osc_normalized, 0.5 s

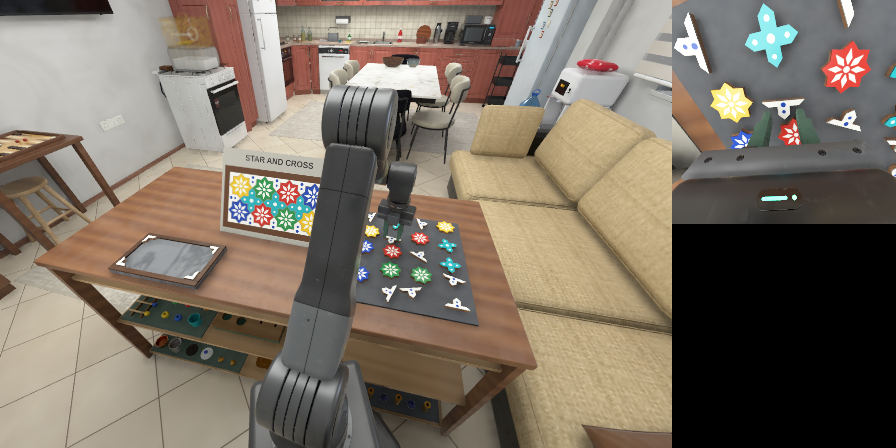R 502 -342 47, 1 -1 -100, -60 -80 0, 34. Base. Camera -85 -20 633, 75 -16 -64, -21 -98 0

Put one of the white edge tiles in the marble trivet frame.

[-0.011, 0.008, -0.048, 0.002, 0.002, -0.014, 0.38, 0.000, 0.000, 0.000]
